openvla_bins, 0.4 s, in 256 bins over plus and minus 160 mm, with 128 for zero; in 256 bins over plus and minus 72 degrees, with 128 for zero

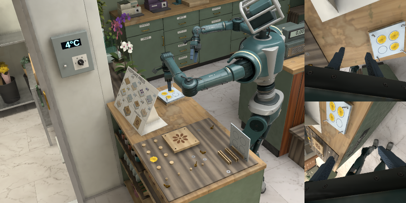R 298 -304 2216, -11 99 -1, 35 5 94, 110. L 111 -95 1957, 12 82 56, 3 -57 82, 52. Base. Camera 2034, -9 -84 -54

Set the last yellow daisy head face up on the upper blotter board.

128 128 128 128 128 128 255 119 165 47 132 131 126 121 128 128 128
